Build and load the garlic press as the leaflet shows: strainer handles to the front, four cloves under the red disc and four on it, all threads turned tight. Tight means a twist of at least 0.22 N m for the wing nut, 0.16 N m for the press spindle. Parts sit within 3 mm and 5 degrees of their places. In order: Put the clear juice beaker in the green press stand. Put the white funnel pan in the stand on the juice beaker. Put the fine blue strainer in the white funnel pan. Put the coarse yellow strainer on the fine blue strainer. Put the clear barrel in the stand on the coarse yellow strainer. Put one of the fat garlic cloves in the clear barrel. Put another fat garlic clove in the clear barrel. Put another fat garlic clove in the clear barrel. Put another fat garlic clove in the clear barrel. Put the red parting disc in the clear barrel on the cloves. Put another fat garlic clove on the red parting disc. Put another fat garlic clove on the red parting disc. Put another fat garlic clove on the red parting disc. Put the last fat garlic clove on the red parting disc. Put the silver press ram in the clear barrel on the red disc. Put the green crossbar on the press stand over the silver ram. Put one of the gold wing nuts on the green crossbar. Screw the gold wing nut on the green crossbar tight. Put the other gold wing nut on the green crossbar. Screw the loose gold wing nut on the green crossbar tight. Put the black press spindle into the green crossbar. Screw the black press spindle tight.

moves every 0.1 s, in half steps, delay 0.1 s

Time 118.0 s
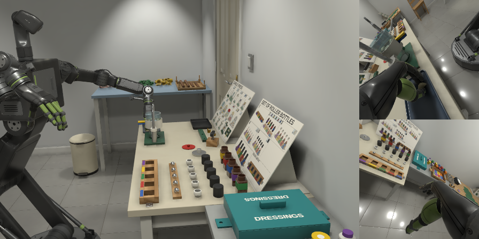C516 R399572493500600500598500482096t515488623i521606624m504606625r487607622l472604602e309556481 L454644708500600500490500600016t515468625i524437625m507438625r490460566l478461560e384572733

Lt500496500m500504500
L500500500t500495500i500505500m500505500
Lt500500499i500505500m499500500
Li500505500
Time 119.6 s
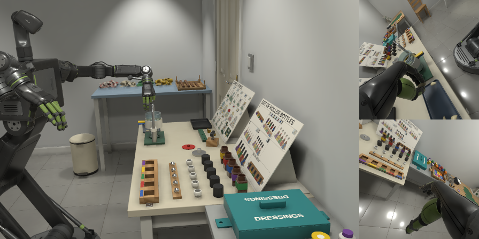C516 R399572493500600500598500482096t515488623i521606624m504606625r487607622l472604602e309556481 L453610708500600500490500600006t516464624i523443625m506442626r491460559l479461553e380562738

L509392469498498502500r499499498
L517406444r499499499l500499499
L526438409500496500500
L534472384500494500500
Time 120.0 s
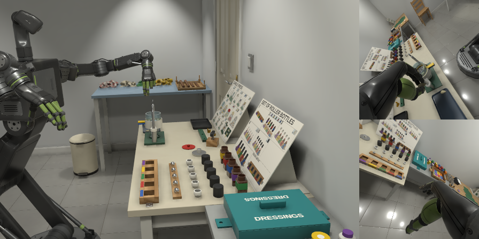C516 R399572493500600500598500482096t515488623i521606624m504606625r487607622l472604602e309556481 L456588700500600500489500599006t516464624i523443625m506442626r490459557l479460551e385558736

L536500372498494500500t500489497r500498499l500499500
L536520374498494500500e557514458
L529544391500494500500
L523560418
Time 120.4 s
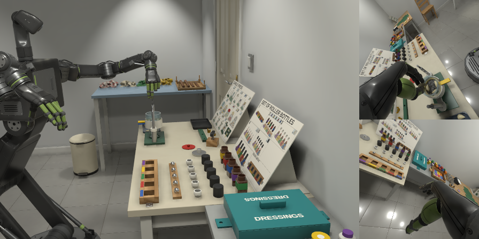C516 R399572493500600500598500482096t515488623i521606624m504606625r487607622l472604602e309556481 L464589673500600500484500599006t515464624i523443625m506442626r490457556l478458551e397561728

L511566455
L502558484498498500500
L498534500
hold
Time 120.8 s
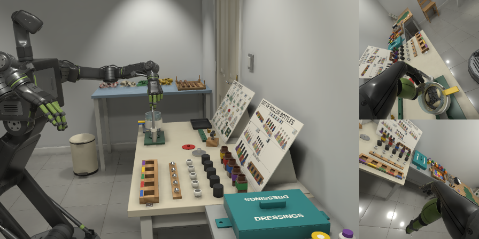C516 R399572493500600500598500482096t515488623i521606624m504606625r487607622l472604602e309556481 L466602664499600500483500598006t515464625i523443625m506442626r490457556l478458551e401566724

L498498502500500498500
hold
hold
L498506502500514500500i500504499m499508496
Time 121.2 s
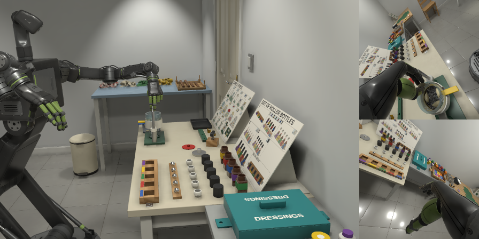C516 R399572493500600500598500482096t515488623i521606624m504606625r487607622l472604602e309556481 L466602664500600500483500598006t515464625i523443625m506442626r490457556l478458551e400567724

L497512504500530500500
L498518502500530500500
L498518502500522500500t500491497i499503499m500506497
L498512502t500497499i500501499m500502499
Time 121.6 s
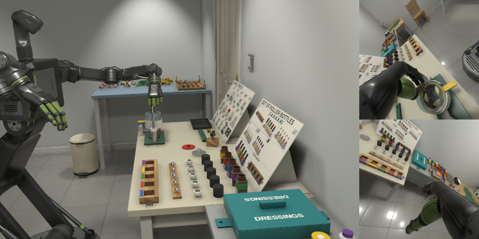C516 R399572493500600500598500482096t515488623i521606624m504606625r487607622l472604602e309556481 L466606664500600500500500600006t516464625i524444625m505442625r490457556l478458551e403568721

L498504502t500501500i500499500m500499500
Lt500503500i500496500m500497500
Lt500505500i500494500m500495500
Lt500506500i500494500m501493500r500501502l500501501
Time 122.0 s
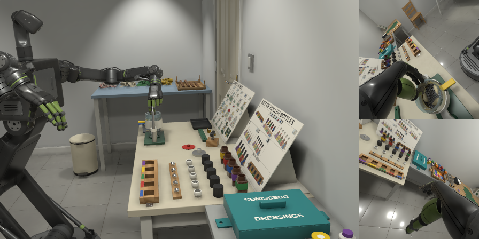C516 R399572493500600500598500482096t515488623i521606624m504606625r487607622l472604602e309556481 L466607664500600500503500600011t515466625i524441625m505440625r490457556l478458551e404569720

Lt500504500m501493500r500502506l501502505
Lm501493500r500501504l500501504
Lr500501503l500501503
L497490495m501494501r500500502l500500502
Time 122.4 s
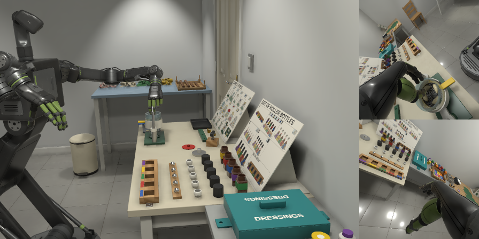C516 R399572493500600500598500482096t515488623i521606624m504606625r487607622l472604602e309556481 L467607665500600500503500600019t515471625i524436625m506437624r490459561l478460555e403569720

L497468493
L497444493m501494501r500500502
L497438493r500500502l500500502
L497446495m500498501r500500502
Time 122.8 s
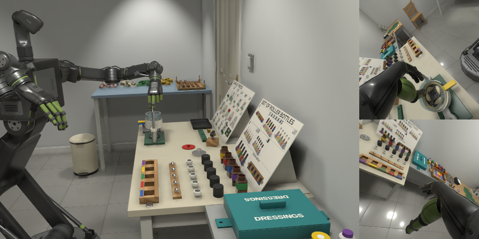C516 R399572493500600500598500482096t515488623i521606624m504606625r487607622l472604602e309556481 L467600664500600500503500600022t515471625i524436625m507432625r490459563l478460557e404567720

L498466500500502500500m499504500r500500502
Ll501500501
Lr500501501
hold
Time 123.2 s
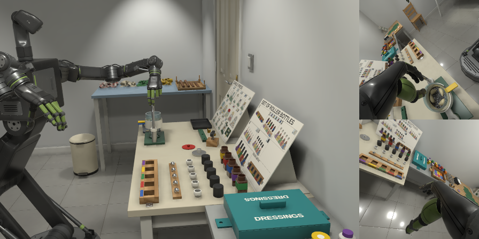C516 R399572492500600500598500482096t515488623i521606624m504606625r487607622l472604602e309556481 L466595664500600500504500600021t515471625i524436625m506435625r490459565l478460559e405565719

Lm500501500l500501501
hold
B502504500
B508515500
B516528501
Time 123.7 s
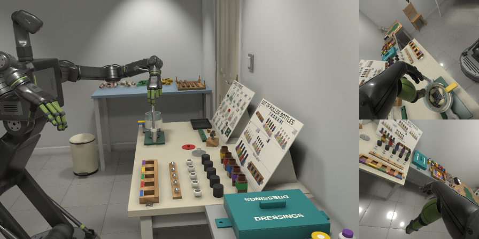C516 R399572493500600501598500482096t515488623i521606624m504606625r487607622l472604602e309556481 L466594664500600500504500600020t515471625i524436625m506436625r490460566l479461560e406565720

B521535501
B520534501
B514524501
hold
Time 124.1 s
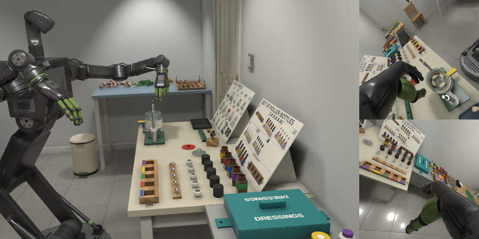C516 R410572506500600500598500483096t515488623i521606624m504606625r487607622l472604602e320555493 L477595678500600500503500600020t515471625i524436625m506436625r490460566l478461560e415565732

hold
hold
hold
hold
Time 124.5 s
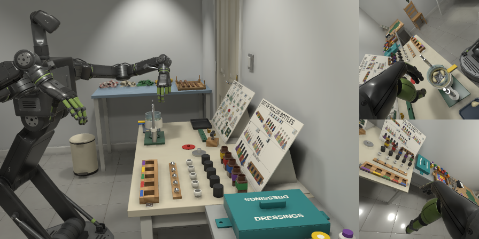C516 R410572506500600501598500482096t515488623i521606624m504606625r487607622l472604602e320556495 L477594678500600500503500600020t515471625i524436625m506436625r490460566l478461560e417565734

hold
L503502507
hold
hold
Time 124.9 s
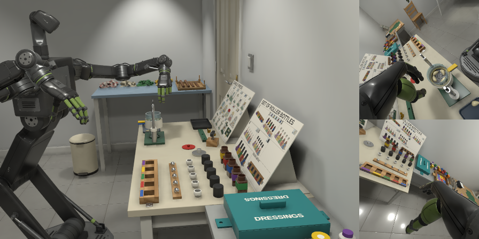C516 R412572507500600500598500483096t515488623i521606624m504606625r487607622l472604602e321555495 L479595679500600500503500600020t515471625i524436625m506436625r490460566l478461560e417565734

hold
L515510482500486500500t500502500i500498501m500498500
L536524463500468500500
L553538443500450500500i500498500
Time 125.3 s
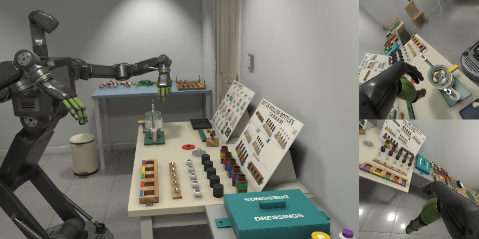C516 R411572507500600500598500483096t515488623i521606624m504606625r487607622l472604602e321556495 L479595677500600500499500600021t515471625i524436625m506436625r490460566l478461560e417565733

L566544429500438498500
L571548422500434498500
L571550418500432498500
L573550418500430498500
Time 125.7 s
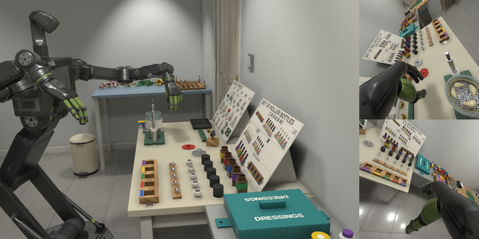C516 R411572507500600500598500483096t515488623i521606624m504606625r487607622l472604602e321556495 L493605663499600500458500591024t515473625i524434625m506434625r490460566l478461560e423569725

L573550418501430496500
L568552423501434496500
L559552432501442496500
L539550457501462496500e520510432
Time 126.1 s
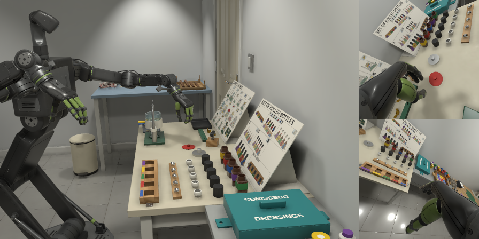C516 R411572507500600500598500483096t515488623i521606624m504606625r487607622l472604602e321556495 L509617645499600500419499558024t515473625i524434625m506434625r490460566l478461560e431573708

L517544482501482496500
L504524499
L498508502
L500498502500500500500
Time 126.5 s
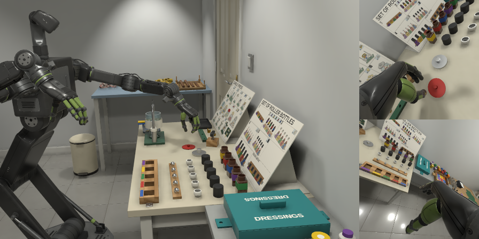C516 R411572507500600500598500483096t515488623i521606624m504606625r487607622l472604602e321556495 L514626639500600500410500543024t515473625i524434625m506434625r490460566l478461560e433576699

hold
hold
hold
hold
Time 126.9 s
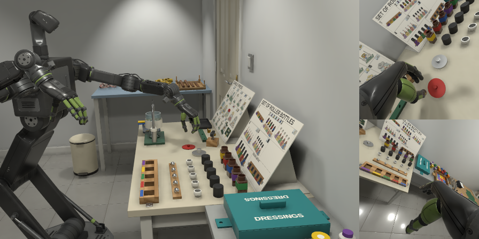C516 R411572507500600500598500483096t515488623i521606624m504606625r487607622l472604602e321556495 L515626639500600500410500543024t515473625i524434625m506434625r490460566l478461560e433576699

hold
L499498506
hold
hold
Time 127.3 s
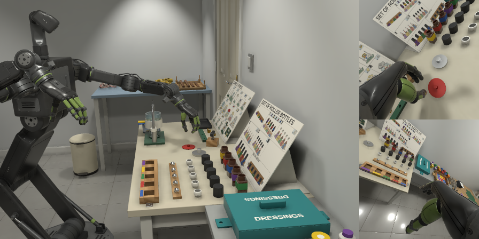C516 R411572507500600500598500483096t515488623i521606624m504606625r487607622l472604602e321556495 L515626639500600500410500543024t515473625i524434625m506434625r490460566l478461560e433576699

hold
L489524490
L483548477
L485558478
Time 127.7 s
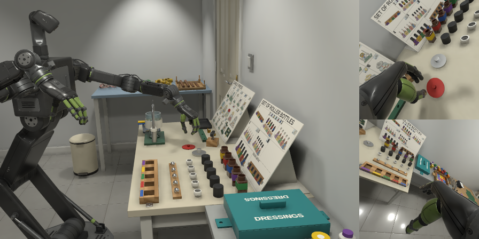C516 R411572507500600500598500483096t515488623i521606624m504606625r487607622l472604602e321556495 L514630637500600500410500543024t515473625i524434625m506434625r490460566l478461560e433577698

L492552489
L494548497
L496538501t500494500i500505500m500505500
L498522502
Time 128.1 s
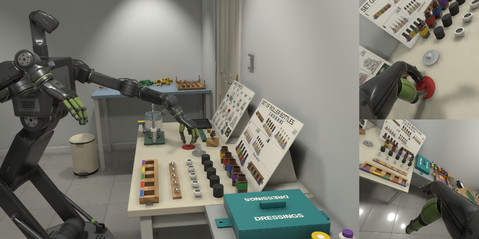C516 R411572507500600501598500483096t515488623i521606624m504606625r487607622l472604602e321556495 L512641635500600500410500543024t515473625i524434625m506434625r490460566l478461560e432582695

L500508502t500494500i500505500m500505500
L498500502t500494500i500505500m500505500
Lt500495500i500505500m500505500
Lt500495500i500505500m500505500
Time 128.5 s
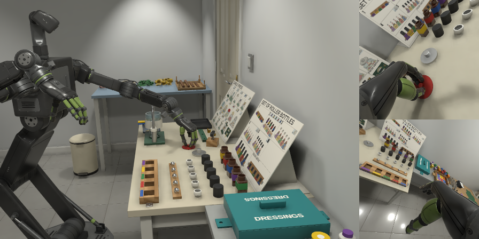C516 R411572507500600500598500483096t515488623i521606624m504606625r487607622l472604602e321556495 L512643634500600500410500543010t515465625i524440625m506441626r490460566l478461560e431584694

Lt500500499i500505500m500501499
Li500505500m500500499
hold
Lt500492498i499501499m500504499l500500499
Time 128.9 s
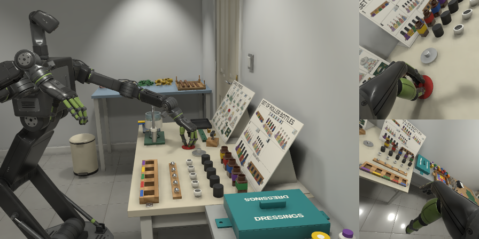C516 R411572507500600500598500483096t515488623i521606624m504606625r487607622l472604602e321556495 L512643635500600500410500543008t515466625i524446626m506441625r490460566l478461560e431584694

Lt501487497i499502498m500506498r500500497l501500498
L498492502i499501499l501500497
L500468502t501490498i499503499r500500497
L500438502i499504499r500500497l501499497
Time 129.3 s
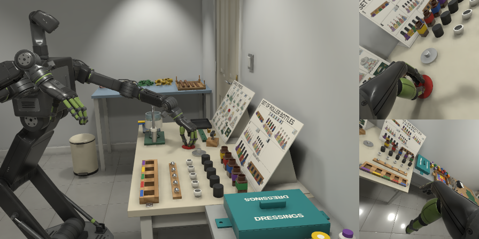C516 R411572507500600500598500483096t515488623i521606624m504606625r487607622l472604602e321556495 L512642635500600500410500543005t516463624i524444626m506442626r490460563l479461557e431584694

L495408505i499505498m500506497r500500497e510460526
L486392510t500491497r500500497l500500498e509452536
L472390522m499507497r500500497l500500498e501456549
L454396533t500489496l500500498e493462562
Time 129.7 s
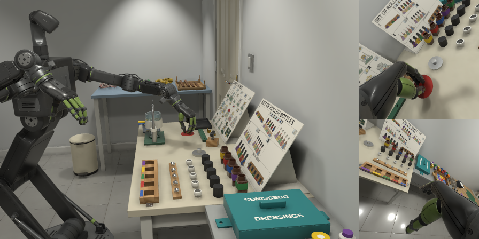C516 R411572507500600501598500483096t515488623i521606624m504606625r487607622l472604602e321556495 L510622636501600500410501543005t516463625i524445625m507442626r490460560l479461555e433576700

L436408549t500488496m499508497r500499498l500499498e480466578
L418422562500502502500t500488496i499505498
L406436571l500499499
L400446574r499499499l500499499
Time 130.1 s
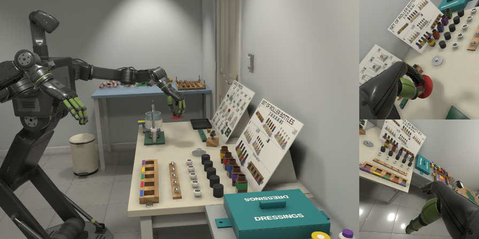C516 R411572507500600501598500483096t515488623i521606624m504606625r487607622l472604602e321556495 L496604647502600500410501543004t516463624i524446625m506442626r491460558l479460552e428569717

L399450576499502504500
L402456574
L408480569i498504499m500508496r500499499l500499499
L420508559
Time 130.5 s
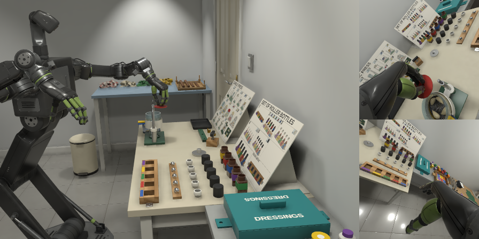C516 R411572507500600501598500483096t515488623i521606624m504606625r487607622l472604602e321556495 L474595663501600500410501544004t516463624i524446625m506442626r490459557l478459552e414564736

L450534537
L479544517
L495532505
hold
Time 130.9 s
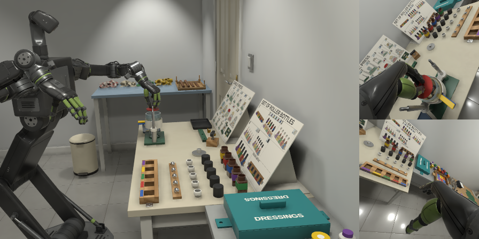C516 R411572507500600500598500483096t515488623i521606624m504606625r487607622l472604602e321556495 L466602670500600500410500544004t516463624i523446625m506442626r490458556l478458551e403563746

hold
hold
hold
Lt499489496r500499500
L498498500
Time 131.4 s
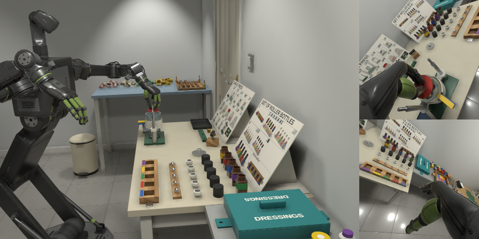C516 R411572507500600500598500483096t515488623i521606624m504606625r487607622l472604602e321556495 L466602670500600500410500544004t516463624i523446625m506442626r490458556l478458551e403564746

hold
L498500500
hold
hold
